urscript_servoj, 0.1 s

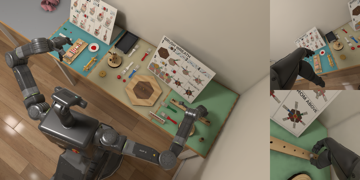R joints 88 91 -81 84 66 -57 25, 451 -679 43, -8 -16 -98, 88 -47 0, 22, tips 15 28 124, 24 65 125, 7 66 125, -9 40 66, -21 39 60. L joints 127 45 -59 107 -89 115 -120, 417 200 371, 0 0 -100, -100 0 0, 96, tips 15 12 123, 21 -106 124, 4 -106 125, -13 -107 122, -28 -104 102. Torso joints 180. Base. Camera -53 -425 1419, 35 14 -93, 37 -93 0
servoj([1.5369, 1.5951, -1.4093, 1.4643, 1.1540, -0.9925, 0.4338]) # right
rq_move(195) # right
set_thumb([0.015, 0.028, 0.124]) # right
set_index([0.024, 0.065, 0.125]) # right
set_middle([0.007, 0.066, 0.125]) # right
set_ring([-0.009, 0.040, 0.066]) # right
set_little([-0.021, 0.039, 0.060]) # right
servoj([2.2228, 0.7939, -1.0294, 1.8760, -1.5557, 2.0086, -2.0882]) # left
rq_move(0) # left
set_thumb([0.015, 0.012, 0.123]) # left
set_index([0.021, -0.106, 0.124]) # left
set_middle([0.004, -0.106, 0.125]) # left
set_ring([-0.013, -0.107, 0.122]) # left
set_little([-0.028, -0.104, 0.102]) # left
set_torso([0.180])
set_base([0.000, 0.000, 0.0000])

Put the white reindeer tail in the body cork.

servoj([1.5126, 1.5950, -1.4261, 1.4634, 1.1476, -0.9538, 0.4544]) # right
set_base([0.000, 0.000, -0.0002])
